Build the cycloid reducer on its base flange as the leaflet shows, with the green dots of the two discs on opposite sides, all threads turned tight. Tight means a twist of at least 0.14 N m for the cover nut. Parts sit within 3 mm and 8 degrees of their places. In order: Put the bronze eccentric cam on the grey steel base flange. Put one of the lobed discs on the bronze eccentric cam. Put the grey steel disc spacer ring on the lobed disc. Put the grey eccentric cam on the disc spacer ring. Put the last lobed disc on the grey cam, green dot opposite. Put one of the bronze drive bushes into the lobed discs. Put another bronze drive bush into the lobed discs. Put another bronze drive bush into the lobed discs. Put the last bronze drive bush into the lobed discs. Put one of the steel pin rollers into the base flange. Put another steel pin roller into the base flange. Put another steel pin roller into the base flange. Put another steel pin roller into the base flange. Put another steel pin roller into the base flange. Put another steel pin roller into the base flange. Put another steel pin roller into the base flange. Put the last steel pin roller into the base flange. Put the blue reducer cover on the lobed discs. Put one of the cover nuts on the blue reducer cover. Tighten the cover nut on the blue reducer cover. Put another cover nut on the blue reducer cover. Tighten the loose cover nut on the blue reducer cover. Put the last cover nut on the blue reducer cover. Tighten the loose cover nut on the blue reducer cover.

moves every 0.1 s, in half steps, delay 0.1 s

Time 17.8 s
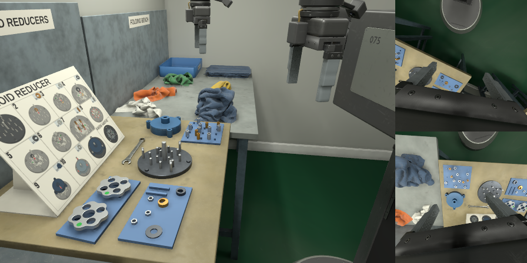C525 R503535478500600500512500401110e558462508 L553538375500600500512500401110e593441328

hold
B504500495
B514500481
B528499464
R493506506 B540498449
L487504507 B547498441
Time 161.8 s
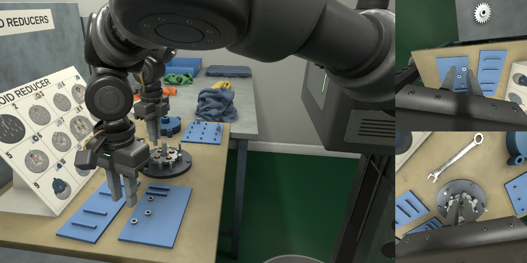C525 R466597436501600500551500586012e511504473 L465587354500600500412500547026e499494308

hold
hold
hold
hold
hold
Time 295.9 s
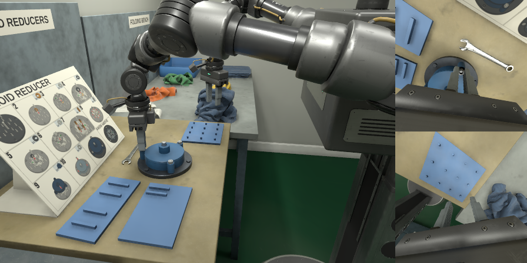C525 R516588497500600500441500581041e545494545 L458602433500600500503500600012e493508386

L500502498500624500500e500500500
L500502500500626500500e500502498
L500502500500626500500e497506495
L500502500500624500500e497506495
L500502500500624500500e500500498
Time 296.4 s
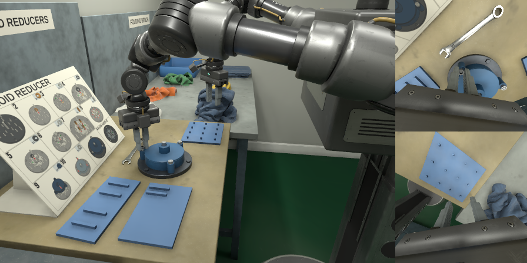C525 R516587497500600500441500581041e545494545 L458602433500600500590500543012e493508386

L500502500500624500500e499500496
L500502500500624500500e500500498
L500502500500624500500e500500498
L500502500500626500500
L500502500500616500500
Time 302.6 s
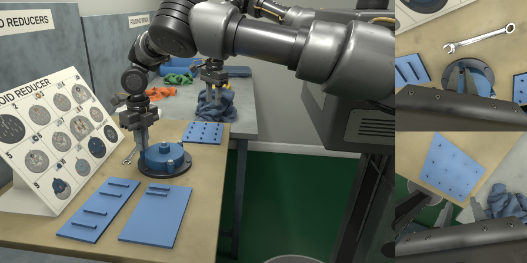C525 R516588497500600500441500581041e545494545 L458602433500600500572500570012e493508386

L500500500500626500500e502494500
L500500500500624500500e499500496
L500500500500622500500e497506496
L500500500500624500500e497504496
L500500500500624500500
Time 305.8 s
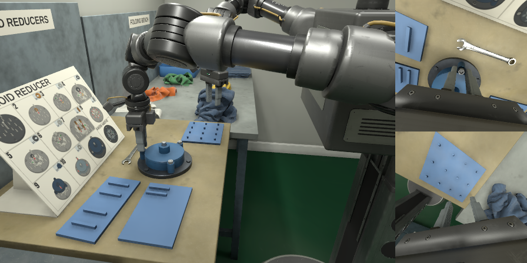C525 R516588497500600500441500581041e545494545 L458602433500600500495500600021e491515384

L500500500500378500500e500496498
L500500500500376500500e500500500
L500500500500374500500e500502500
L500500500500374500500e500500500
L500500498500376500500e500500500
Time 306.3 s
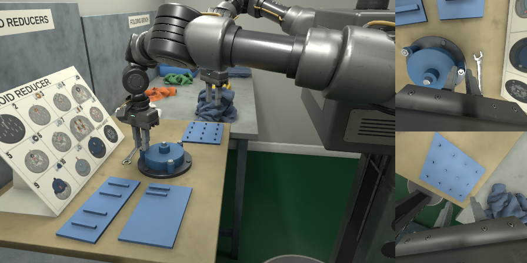C525 R516588497500600500441500581041e545494545 L458602433500600500409500542021e491515384

L502498500500376500500e500500500
L502500500500376500500e500498498
L500502500500378500500e500500500
L500500500500376500500e500502502
L500500500500402500479
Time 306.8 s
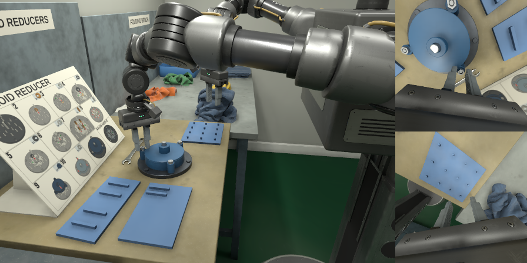C525 R516588497500600500441500581041e545494545 L458602433500600500420500439021e491515384

L500500500500448500500
hold
hold
hold
hold
L500500498500548500500
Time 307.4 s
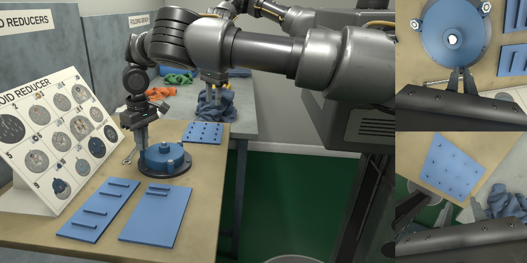C525 R516588497500600500441500581041e545494545 L458602433500600500445500416012e491516385

L500500500500596500500e505474503
L500500500500620500500
L500500498500622498500
L500500498500622498500
L500500498500624500500e506482507
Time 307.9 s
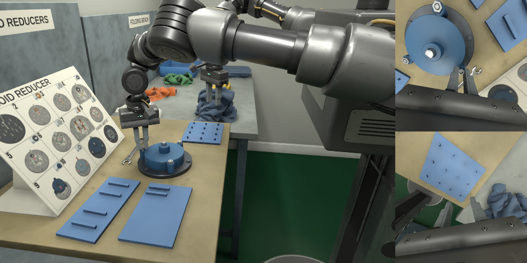C525 R516588497500600500441500581041e545494545 L458602433500600500403500476012e492511385

L500500498500624500500e502492502
L500500498500624500500e500500500
L500500498500624500500e500500500
L500500498500624500500e500500498
L500500498500622500500e500500498
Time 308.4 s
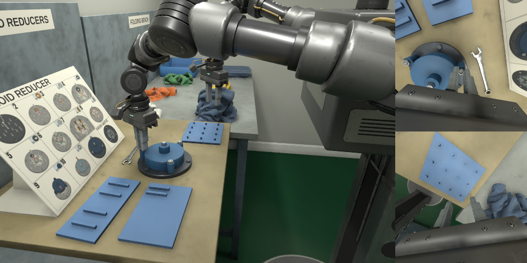C525 R516588497500600500441500581041e545494545 L458602433500600500434500575012e493509386

L500500498500624500500e500500498
L500500498500624500500e500498498
L500500498500624500500e500498498
L500500498500624500500e500498498
L500500500502624500500e500498498
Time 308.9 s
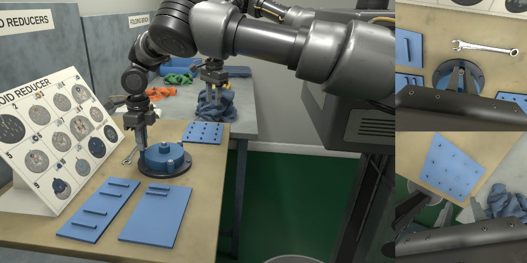C525 R516588497500600500441500581041e545494545 L458602433500600499536501593012e493508386

L500500500502626500500e500498498
L500500500500624500500e499500496
L500500500500624500500e497506496
L500500500500624500500e497506496
L500500500500624500500e500500498
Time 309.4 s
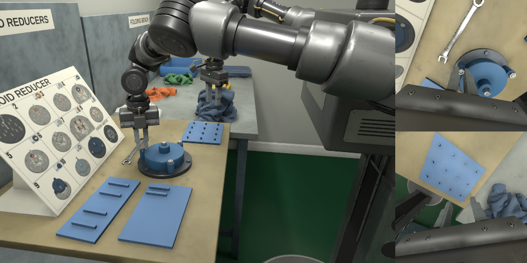C525 R516588497500600500441500581041e545494545 L458602433500600500599500512012e493508386

L500500500500624500500
L500500500500626500500
L500500500500616500500
L500500500500576500500
hold
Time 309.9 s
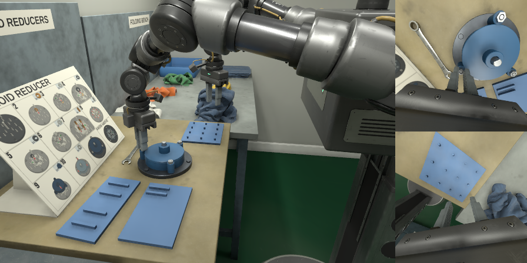C525 R516588497500600500441500581041e545494545 L458602433500600500558500418012e494505387

hold
hold
L500500500500500500510
L500500500500500500509
hold
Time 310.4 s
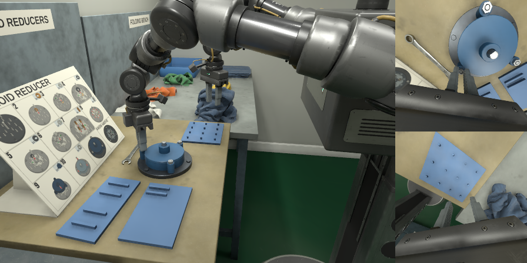C525 R516588497500600500441500581041e545494545 L458602433500600500546500411020e494504387

hold
L502500498500474500500
L502498498500428500500
L500496500500392500500
L500496500500378500500
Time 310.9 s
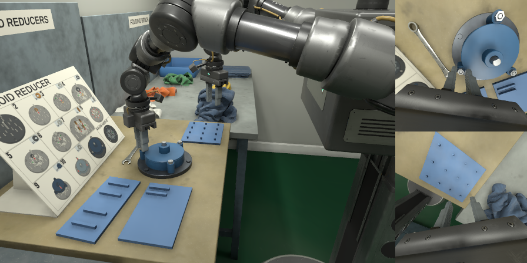C525 R516588497500600500441500581041e545494545 L458602433500600500571500430021e494505386

L500500500500376500500
L500500500500376500500
L500500500500374500500
L500500500500376500500
L500500500500378500500e498520502
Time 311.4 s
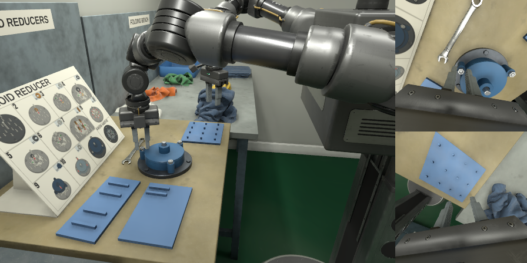C525 R516588497500600500441500581041e545494545 L458602433500600500595500531021e491512384

L500500500500376500500e501506504
L500500500500376500500e500498500
L502500500500378500500e500498500
L500500498500378500500e500500500
L500500498500376500500e500502500
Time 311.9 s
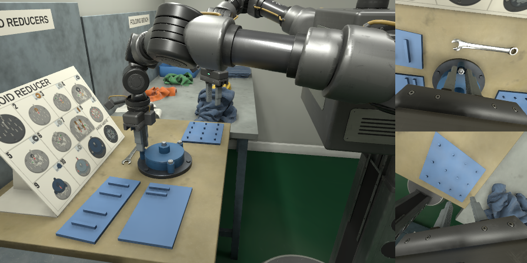C525 R516588497500600500441500581041e545494545 L458602433500600500517500599021e491515384

L500500500500376500500e500502500
L500498500500376500500e500500502
L500500500500374500500e503494505
L502500500500376500500e500498500
L502500500500376500500e500502500
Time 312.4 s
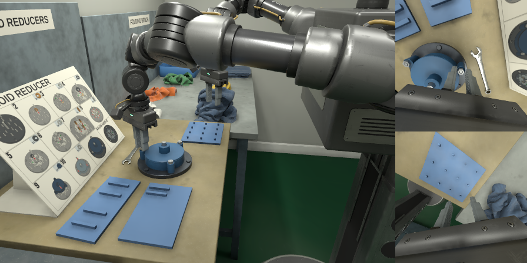C525 R516588497500600500441500581041e545494545 L458602433500600500420500560021e491514384

L500498500500376500500e500500500
L500502498500376500500e500504500
L500500500500376500500e500500500
L500500500500376500500e500500500
L500500500500376500500e500498500
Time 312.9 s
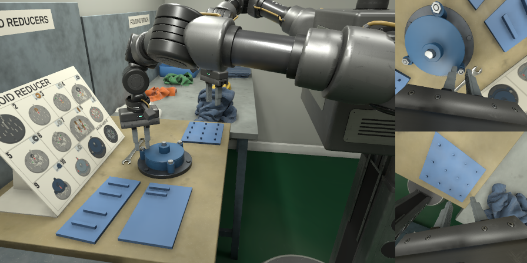C525 R516588497500600500441500581041e545494545 L458602433500600500410500457021e491515384

L500500500500402500479
L500500500500450500500e500498500
L502500500500484500500
hold
hold
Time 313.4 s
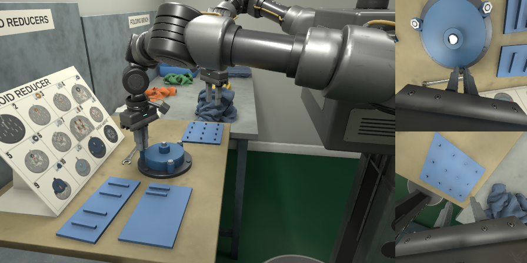C525 R516588497500600500441500581041e545494545 L458602433500600500446500416012e491515385

hold
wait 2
L500500500500550500500
L500500500500598500500
L500500498500622500500
L500500498500626500500e507468507
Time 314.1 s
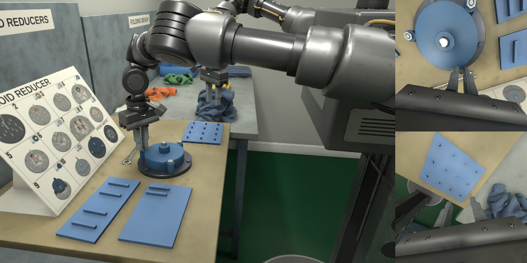C525 R516588497500600500441500581041e545494545 L458602433500600500422500437012e492513385

L500500498500624500500e508474509
L500500498500624500500e503492505
L500500498500624500500e500500502
L500500498500626500500e500500502
L500500498500626500500e500500500
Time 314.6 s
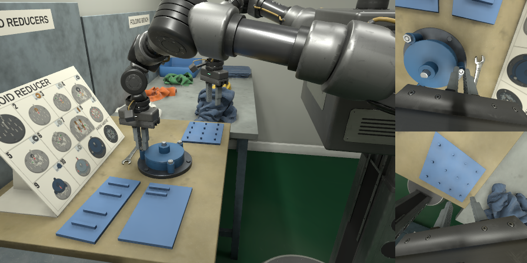C525 R516588497500600500441500581041e545494545 L458602433500600500408500540012e493509386

L500500498500624500500e500500500
L500500498500624500500e500500500
L500500498500624502500e500500500
L500500498500626502500e500498500
L500500498500626500500e500500500
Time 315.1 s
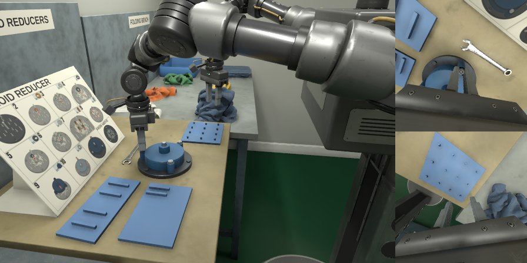C525 R516588497500600500441500581041e545494545 L458602433500600500494500600012e493509386

L500500498500626500500e500500500
L500500500500626500500e500500500
L500500500500626500500e500500500
L500500500500626500500e500500500
L500500500500624500500e500502500
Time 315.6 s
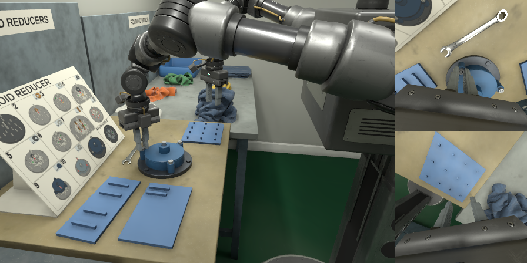C525 R516588497500600500441500581041e545494545 L458602433500600500586500550012e493508386

L500500500500626500500e500500498
L500500500500626500500e502494500
L500500500500626500500e502492498
L500500500500624500500
L500500500500616500500
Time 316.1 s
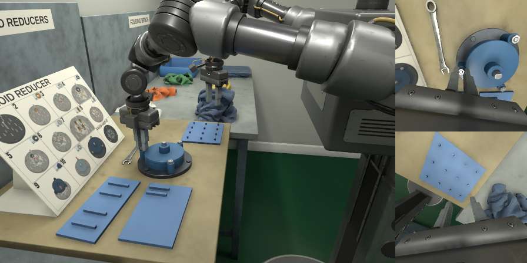C525 R516588497500600500441500581041e545494545 L458602433500600500584500446012e493508386

L500500500500578500500
hold
hold
hold
L500500500500500500510
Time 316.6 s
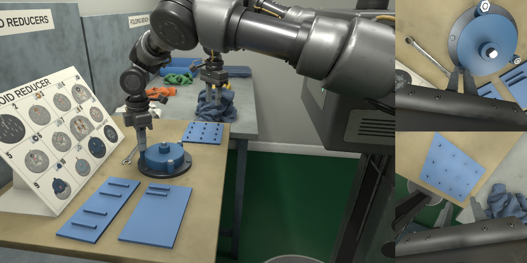C525 R516588497500600500441500581041e545494545 L458602433500600500543500410012e494505387

L500500500500500500509
hold
hold
L500498498500474500500
L500496498500428500500
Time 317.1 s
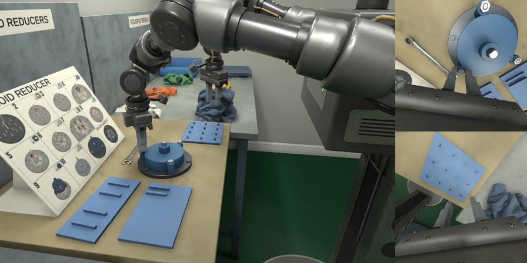C525 R516588497500600500441500581041e545494545 L458602433500600500544500410021e494505387

L500496500500392500500
L502498500500376500500
L502500500500376500500
L502500500500378500500
L500500500500376500500
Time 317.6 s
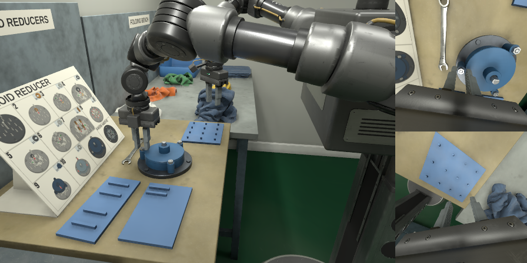C525 R516588497500600500441500581041e545494545 L458602433500600500599500485021e492510385

L500500500500376500500
L500500500500376500500e498510498
L500500500500378500500e500502500
L500500500500376500500e500500500
L502500500500376500500e500502500
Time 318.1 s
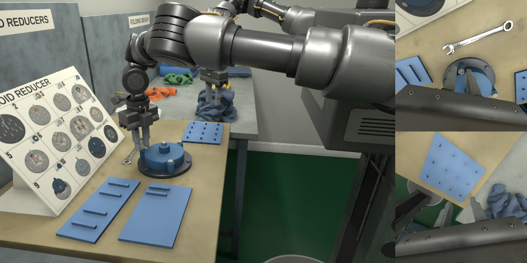C525 R516588497500600500441500581041e545494545 L458602433500600500560500580021e491514384

L500498500500374500500e500498500
L500500500500376500500e500500502
L500500500500374500500e503496505
L502500500500376500500e503496505
L500500500500376500500e500502500
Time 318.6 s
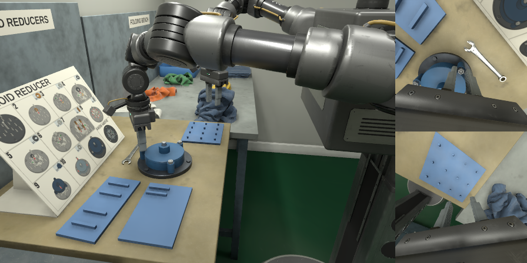C525 R516588497500600500441500581041e545494545 L458602433500600500456500590021e491514384

L500498500500376500500e500500502
L500500498500376500500e500502502
L500500498500376500500e500498498
L502500500500376500500e500502500
L502500500500376500500e500504502
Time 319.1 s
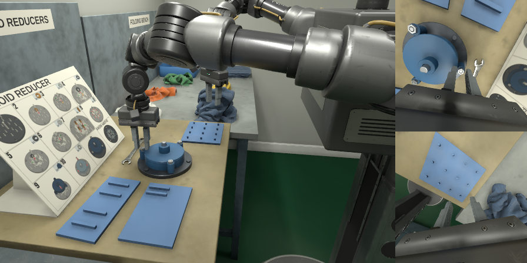C525 R516588497500600500441500581041e545494545 L458602433500600500400500502021e491514384

L500500500500376500500e500502502
L500502498500376500500e500500500
L500502500500402500479
L500500500500448500500
hold
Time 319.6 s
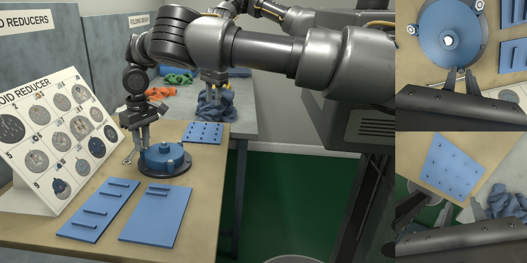C525 R516588497500600500441500581041e545494545 L458602433500600500442500419021e491515385

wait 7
L500498498
hold
hold
L500498498500544500500e502484500
L500498498500590500500
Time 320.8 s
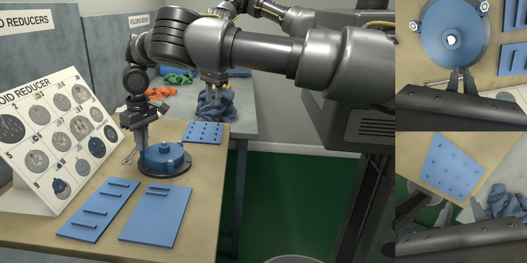C525 R516588497500600500441500581041e545494545 L458602433500600500441500419012e491516385

L500498498500614500500
L500498498500616500500
L500498498500616500500
L500498498500616500500
L500498498500618500500e502488502
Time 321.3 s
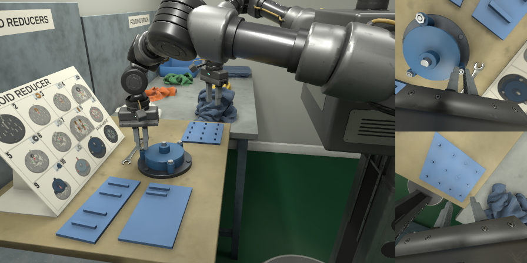C525 R516588497500600500441500581041e545494545 L458602433500600500400500503012e492510385

L500498498500618500500e500498498
L500498498500618500500e500500498
L500498498500616500500e499500496
L500498498500616500500
L500498498500616500500e500498498
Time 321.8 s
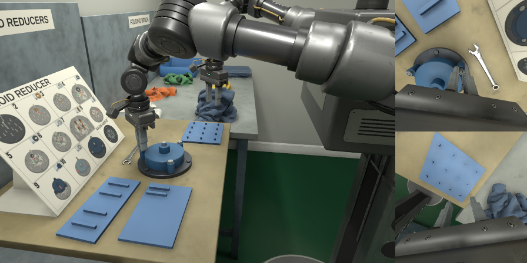C525 R516588497500600500441500581041e545494545 L458602433500600500451500587012e493509386

L500498498500618502500e500498498
L500498498500618502500e500498498
L500498498500618500500e500500498
L500498498500616500500e497504496
L500498498500614500500
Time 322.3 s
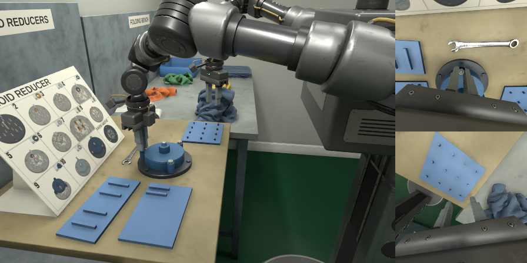C525 R516588497500600500441500581041e545494545 L458602433500600500550500587012e493509386

L500498498500618500500e499498496
L500500498500616500500
L500500498500618500500e500500498
L500500498500616500500e500500498
L500500498500612500500e500500498
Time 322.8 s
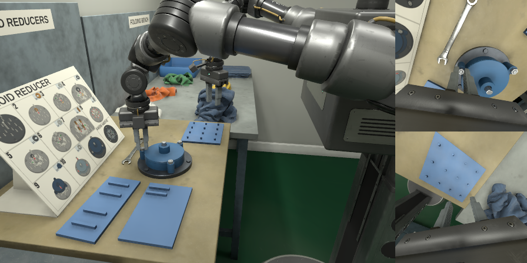C525 R516588497500600500441500581041e545494545 L458602433500600500600500503012e493508386

L500498498500580500500e497506496
L500498498500548500500
L500498498500530500500
L500498498500526500500
L500498498500524500500
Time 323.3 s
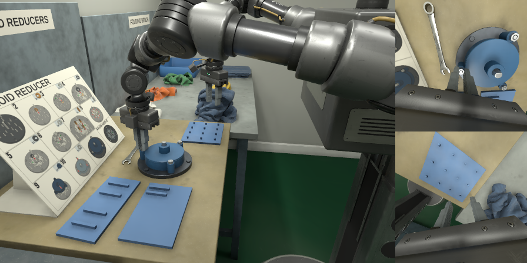C525 R516588497500600500441500581041e545494545 L458602433500600500587500450012e492509386

L500498498500524500500
L500498498500524500500e500502498
L500498498500524500500
L500498498500524500500
L500498498500524500500
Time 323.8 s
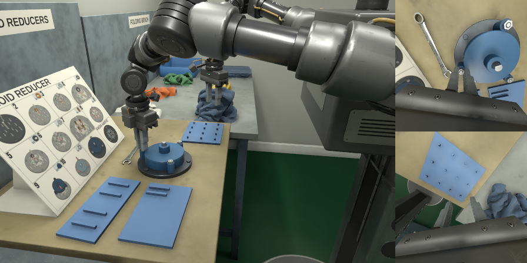C525 R516588497500600500441500581041e545494545 L458602433500600500574500433012e493509386

L500498498500520500500
L500500500500494500500
hold
hold
hold
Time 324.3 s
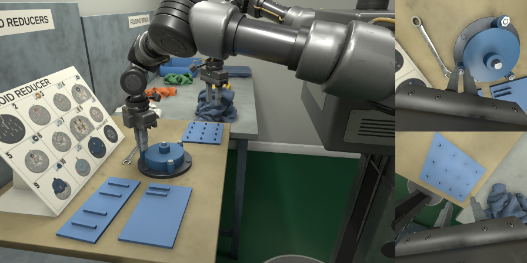C525 R516588497500600500441500581041e545494545 L458602433500600501571500430012e493508386

hold
L500500498500500500510
L500498498498500500500
L500488498
L502476502
L502462502
L502450498500500500538
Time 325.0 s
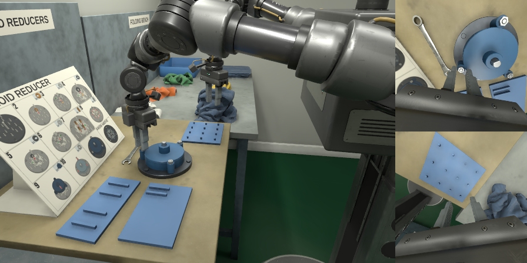C525 R516588497500600500441500581041e545494545 L458600433500600500571500430022e493507386

L500432488
L499420474
L500414451
L500416429
L499428408
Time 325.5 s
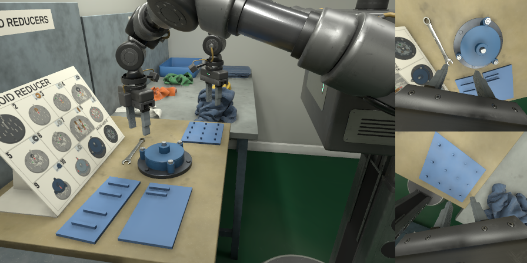C525 R516588497500600500441500581041e545494545 L458583428500600500571500430060e494494380

L500448402
L500474412
L498494433
L499502464
L500502488
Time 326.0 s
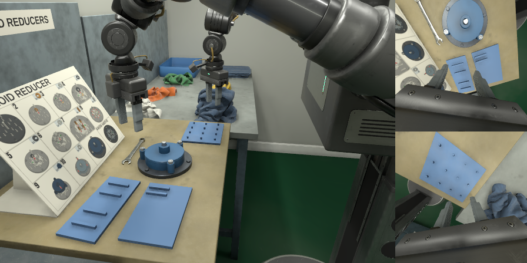C525 R516588496500600500441500581041e545494545 L457572406500600500571500430060e494483359

hold
hold
hold
hold
hold
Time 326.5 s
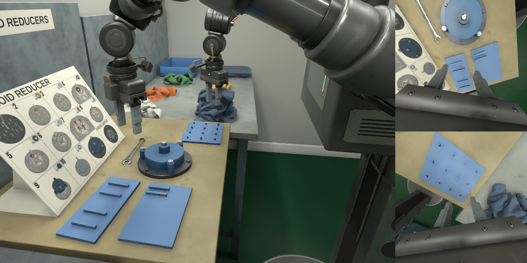C525 R516588497500600500441500581041e545494545 L457572405500600500571500430060e494483357

hold
hold
hold
hold
hold
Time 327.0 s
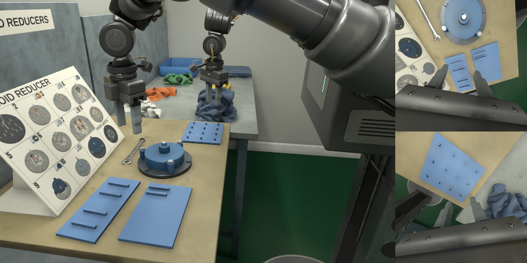C525 R516588497500600500441500581041e545494545 L457572405500600500571500430060e494483357

hold
hold
